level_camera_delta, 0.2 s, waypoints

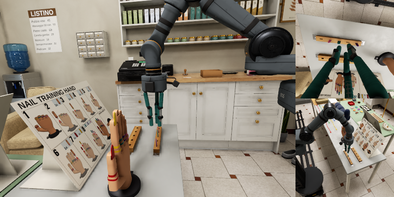R 23 270 669, 1 100 -1, 68 -1 -73, 25. Base. Camera 1127, -1 24 97, 100 4 0

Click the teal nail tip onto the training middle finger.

R506515523500486501500 B500500500
